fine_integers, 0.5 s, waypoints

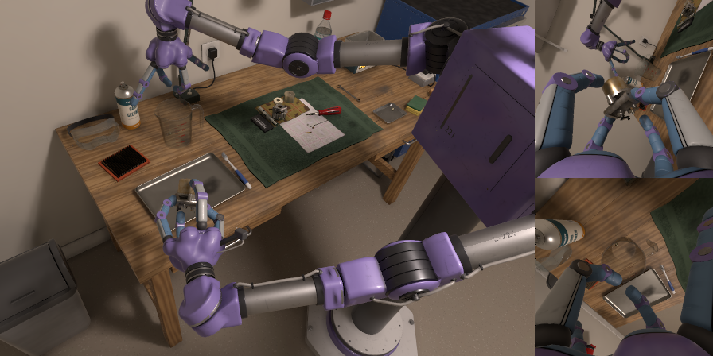R 693 -620 230, 0 0 -100, -52 86 0, 16, tips 0 -18 163, 146 0 158, 0 18 163, -146 0 158. L 727 -129 255, -4 -100 0, -95 4 -32, 38, tips 0 27 176, 60 0 179, -2 -30 178, -59 0 178. Camera 782 438 993, -27 -61 -75, -95 30 10
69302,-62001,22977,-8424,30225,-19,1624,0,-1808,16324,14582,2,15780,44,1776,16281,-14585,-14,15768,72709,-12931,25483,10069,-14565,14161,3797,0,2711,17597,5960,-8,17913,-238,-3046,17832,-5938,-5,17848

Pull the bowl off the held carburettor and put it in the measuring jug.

69320,-62010,23937,-8416,30243,14,1659,0,-1853,16378,14540,2,15810,44,1844,16364,-14543,-15,15819,72712,-12940,25500,10067,-14556,14165,2310,0,-71,16000,5936,-9,17911,-116,2110,13462,-5943,-5,17842
